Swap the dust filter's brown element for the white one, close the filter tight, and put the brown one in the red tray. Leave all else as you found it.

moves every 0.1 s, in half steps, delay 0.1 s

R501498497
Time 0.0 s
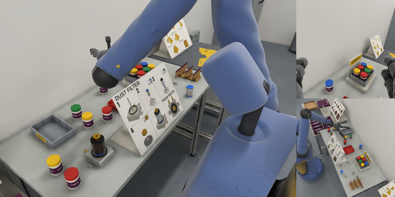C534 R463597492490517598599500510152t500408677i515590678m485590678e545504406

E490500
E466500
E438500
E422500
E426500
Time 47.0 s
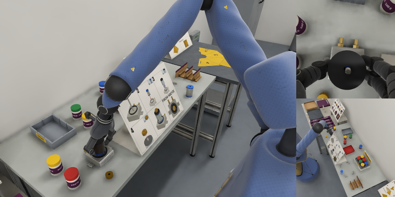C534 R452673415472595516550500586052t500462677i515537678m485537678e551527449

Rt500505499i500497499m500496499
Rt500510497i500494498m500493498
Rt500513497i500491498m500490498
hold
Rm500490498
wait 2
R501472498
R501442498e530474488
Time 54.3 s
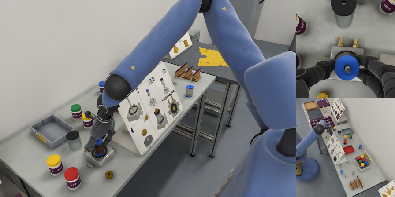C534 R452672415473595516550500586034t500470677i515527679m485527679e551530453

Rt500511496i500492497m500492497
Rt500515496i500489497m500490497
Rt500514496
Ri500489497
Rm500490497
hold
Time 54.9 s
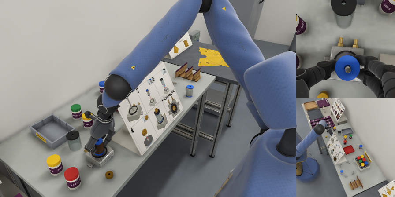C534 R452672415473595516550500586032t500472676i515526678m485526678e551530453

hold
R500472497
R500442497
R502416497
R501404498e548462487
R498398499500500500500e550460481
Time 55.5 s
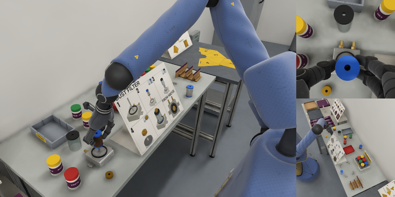C534 R452656415472595516550500586032t500472676i515526678m485526678e560523451

R498398496e548464482
R498398503e544468483
R496400512500502500500e541470484
R489410530500506500500
R483426550501508498500
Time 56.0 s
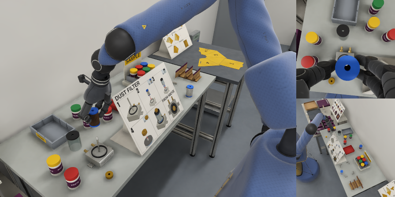C534 R451628419472595517552500586032t500472676i515526678m485526678e573513447

R477460571500510497500
R473492586500512500500
R478514592500514500500
R491526592501514498500e489520527
R503530589503514500500e499520530
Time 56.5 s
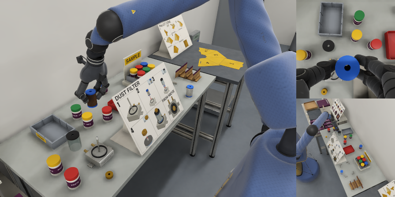C534 R446627443476595518561500579032t500472676i515526678m485526678e572517452

R515530588502514501500e506522538
R523530587502516501500
R528530588502516501500
R530532585503514500500e514534560
R534532583503514500500e516544571
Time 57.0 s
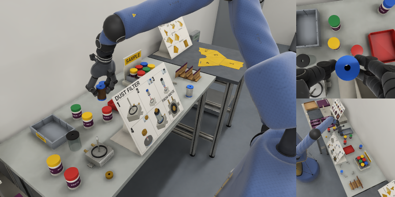C534 R453637471479595522573500569032t500472676i515526678m485526678e577524465

R536532584503514500500e520542565
R537534582500514500500e521552570
R535536578500514500500e519552566
R535540578503514500500e518546555
R535546576503514500500e516560564
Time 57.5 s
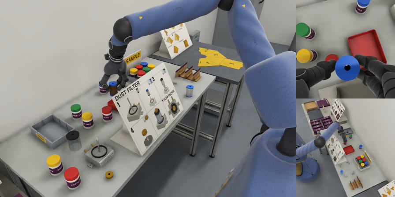C534 R462647492481595525580500559032t500472676i515526678m485526678e583536483

R533552572503512500500e516562564
R529564566503510500500e511552547
R526570554503510500500e506548541
R517566534502508501500e503564548
R508554516e498562544
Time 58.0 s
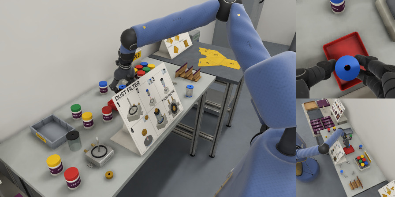C534 R469664509483595527586500551032t500472676i515526678m485526678e587551497

R505532507e496538525
hold
hold
R499496494
hold
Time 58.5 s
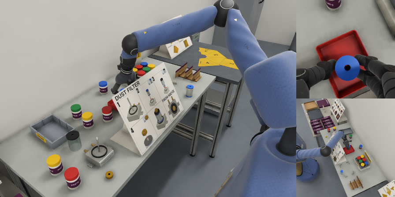C534 R469669510483595528586500551032t500472676i515526678m485526678e587555500

hold
R501512498
R500528497
R500538497
R500536497
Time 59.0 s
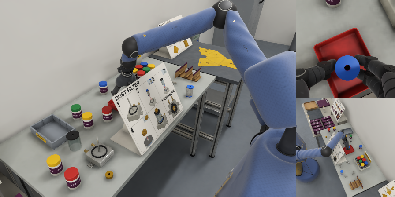C534 R469675510483595528586500551032t500472676i515526678m485526678e585559501

R501528498
R502520497t500510497i500491497m500493498
R501508496t500503499i500497499m500497499
Rt500499500i500501500m500501500
R500504497t500498500i500502500m500502500
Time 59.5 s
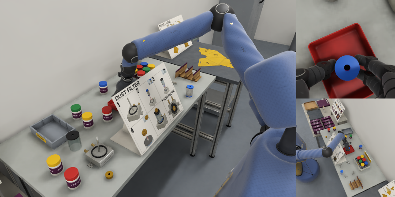C534 R469680510483595528586500551033t500471676i515527678m485527678e585561503

Rt500497500i500503500m500504500
Rt500496500i500504500m500504500
Rt500495500i500506500m500505500
hold
hold
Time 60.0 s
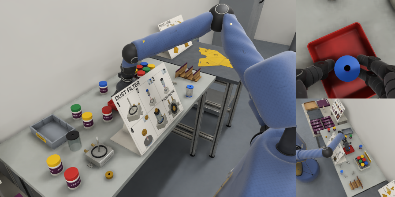C534 R469680510483595528586500551047t500465676i515534678m485534678e584562503

Ri500501500
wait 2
R500468497t500496500i500504500m500504500
R501436498t500495500m500505500
R504412501t500494500i500505500m500506500e516460480
R511404506
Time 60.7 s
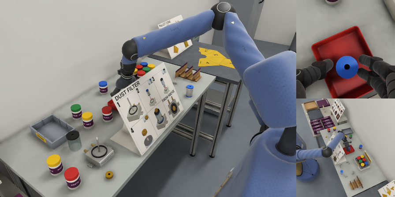C534 R469672511483595528586500551054t500461676i515537678m485537678e588556500

R528408519
R550422540501498498500
R566442552503496500500i500501500
R574456555502496501500e583494512
R577466558502496501500
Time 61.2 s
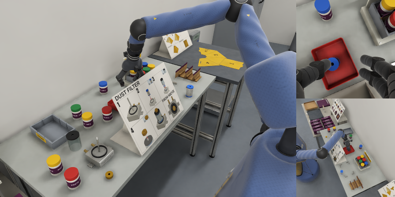C534 R482651521482594528585500553060t500458676i515540678m485540678e607549500

R578472559
R580480560503498500500
R579482562503496500500e583516512
R581486562503496500500e582518509
R583486560503496500500e582522509
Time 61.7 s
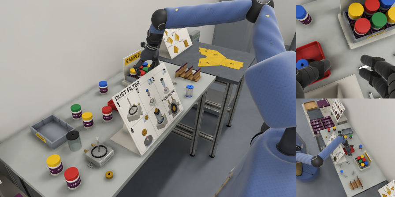C534 R504645539480594529583501556060t500458676i515540678m485540678e631553503

R586488555503498500500e585526508
R588486549503498502500e587530505
R593488540504496501500e593532502
R596486527503496500500e592534499
R599486510503496500500e596538494
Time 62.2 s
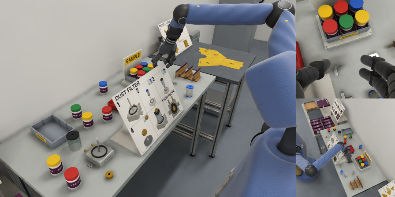C534 R529642553477592530581500559060t500458676i515540678m485540678e657560504

R600488490e600544490
R598492470503498500500e600548487
R593500456e594554487
R587518451500498500500e590566489
R577538454500496500500e581582495
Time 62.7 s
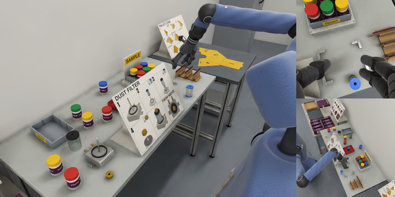C534 R558643547475591532579500562060t500458676i515540678m485540678e685575500

R562564463e562604508
R547582473e543614516
R526580483500500497500
R510562490
R502532494
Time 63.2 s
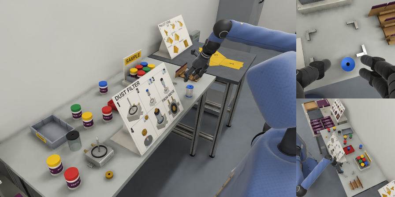C534 R569662541475591532578500563060t500458676i515540678m485540678e696597502

hold
R501496496
hold
R500500500
R501516506
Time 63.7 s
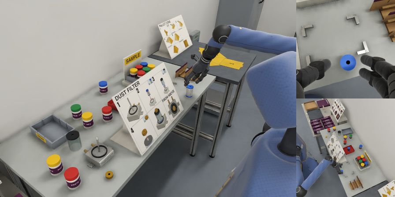C534 R569664541475591532578500563060t500458676i515540678m485540678e696598502

R501536508t500504500i500496500m500496500
R501552506t500505500i500495500
R500558500t500501500i500499500m500500501
R502548497t500504500i500497500m500497500
R501530496t500502500i500499500m500498500
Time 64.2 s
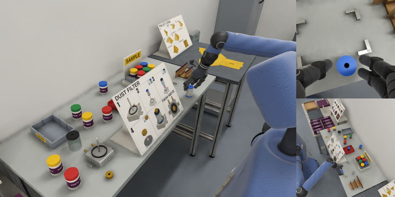C534 R569677543475592531578500563054t500461676i515537678m485538678e697604503

R500512497t500505499i500496499m500496499
Rt500500501i500499500m500499500
Rt500499500
Rt500503500i500497500m500497500
Rt500505500i500495500m500495500
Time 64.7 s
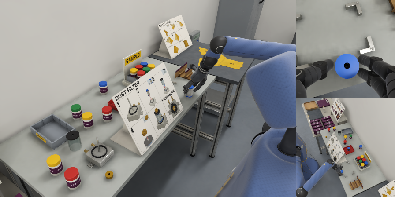C534 R569680543475591532578500563046t500465676i515533678m485534678e697605504

hold
Rt500505500i500495500m500495500
Rt500505500i500495500m500496500
Rt500505500i500495500m500496500
Rt500499500i500501500m500496500
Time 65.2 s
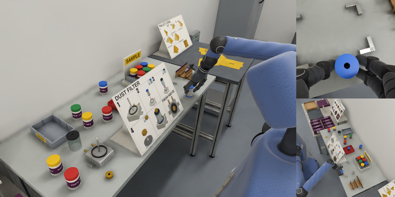C534 R569680543475591532578500563034t500471677i515528678m485528678e697605504

Rt500499500i500501500m500496500
Rt500504499i500497499m500499500
Rt500510497i500493498m500497499
Rt500510497
Rt500510497i500492498m500495498
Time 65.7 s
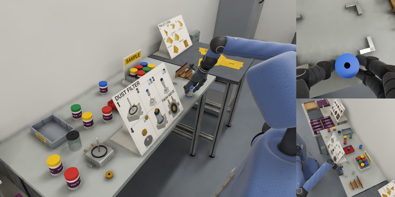C534 R569680543475591532578500563032t500473676i515528678m485526678e697605504

Ri500491498m500494498
hold
Rt500510497m500494498
R500492497
R500470497i500490497m500493498
R499442494t500511497
R493416487
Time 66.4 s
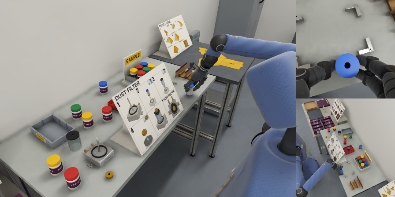C534 R569674542475591532578500563031t500473676i515528678m485526677e697604503

R486406476500498500500t500512496i500489497e490458497
R476412456t500513496i500488497m500491498e482446496
R465426437500496500500e477444497
R458442424500494500500
R455456418498494499500
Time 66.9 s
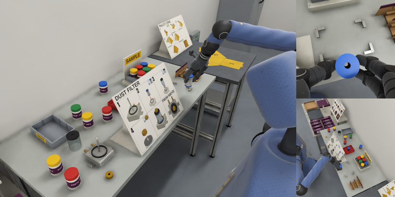C534 R562653529473591531576500565031t500473676i515528678m485525678e691589503

R452468412498494499500e460448502
R449474409498494499500e460442499
R451476408500494500500e457444497
R452478409499494502500e458448495
R451478410497492500500
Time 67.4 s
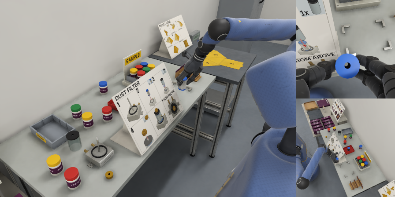C534 R548646503472591530572499569031t500473676i515528678m485525678e677570502

R449476409497492500500
R449478409497494500500e446446491
R451478408497494500500e444444487
R451476408499492502500e444448484
R451476408499492502500e438450482
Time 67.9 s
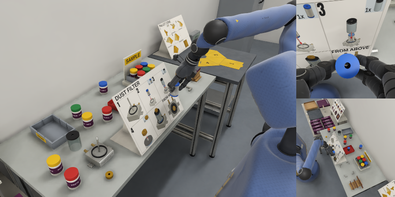C534 R536641480471591528568499573031t500473676i515528678m485525678e659552497

R448476411497492500500e436450480
R447478412497492500500e433450478
R444478413499494502500e432454477
R440476415499494502500e427456473
R436478419497492500500e427460473
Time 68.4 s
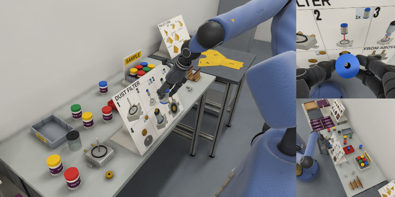C534 R521635457469591527564499577031t500473676i515528678m485525678e638535489

R433478420497492500500e424462471
R428476423499492502500e422466469
R427476427499494502500e422470469
R422476431499494502500e421476468
R420478437499492502500e424480468
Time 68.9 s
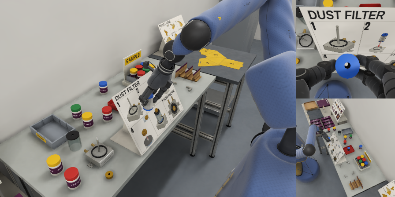C534 R499629435468592524559499581031t500473676i515528678m485525678e614524478

R416478442499492502500e424484468
R414478448499494502500e424486468
R412480454500494503500e425490466
R409480457500494503500e426494467
R406482461500494503500e425500469
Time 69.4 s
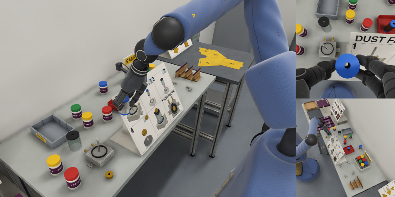C534 R477624423467592522555499584031t500473676i515528678m485525678e591519466

R406492467500494503500e424504471
R412518469500494503500e420514478
R424544473500494503500e421524487
R445572482e429534500
R467586490
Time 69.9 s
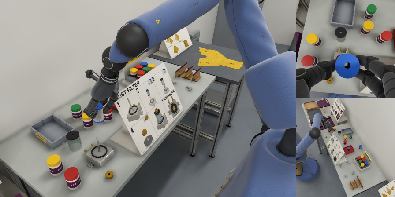C534 R454632416466592521551499586031t500473676i515528678m485525678e570523459

R486580492
R498564496
R502536497
hold
hold
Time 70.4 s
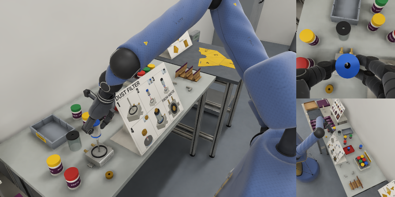C534 R452647415465591521550500586031t500473676i515528678m485525678e562529462

hold
R500508497
R499518494503500500500
R499520494
R501516496
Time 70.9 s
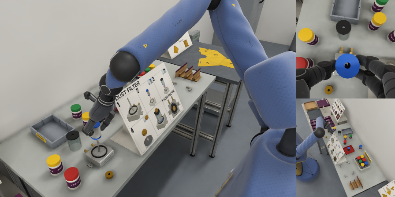C534 R452650415465591522550499586031t500473676i515528678m485525678e559530461

R501510498
hold
hold
hold
R502496497499500502500
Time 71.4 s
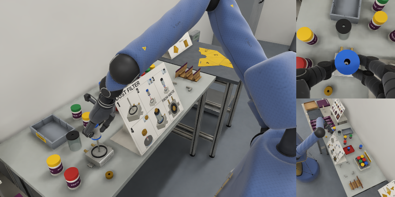C534 R452651415465591522551499586029t500474676i515528678m485523677e559530461

R502490497499500504500e514498508
R505488497e513496506
R508490493e508496503
R505498494e501502506
R501508496e495506506
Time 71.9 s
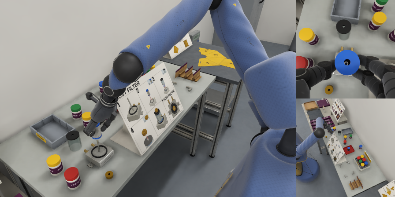C534 R454649414463590521550501586029t500474676i515528678m485523677e561529462

R500514497e492508504
R500512497
R500506497
Rt500512496i500487496m500495498
hold
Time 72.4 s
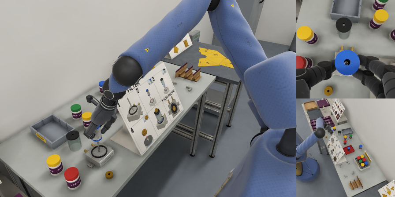C534 R453652414463590521551501586029t500474676i515528678m485523677e560530462

hold
R500518497
R500540497
R500554497
R502560497
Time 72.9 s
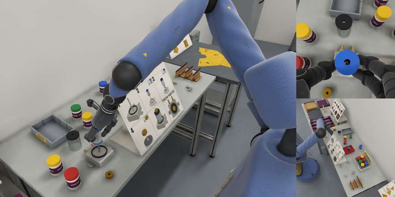C534 R453660414463591521550501586029t500474676i515528678m485523677e556534464

R502558497e471530511
R500550497e474526507
R501536496e481522508
R501524496t500509498i500490497m500496499e487516507
R500512497t500503499i500497499m500499499e492510507
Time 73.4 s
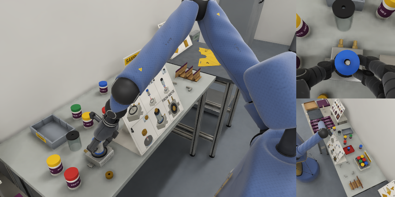C534 R453673414463590521551501586029t500474676i515528678m485523677e549540465

Rt500499500i500501500m500501500e498504506
Rt500498500i500502500m500502500
Rt500497500i500503500m500503500
Rt500496500i500504500m500505500
Rt500494500i500505500m500507501
Rt500495500i500502500m500506501
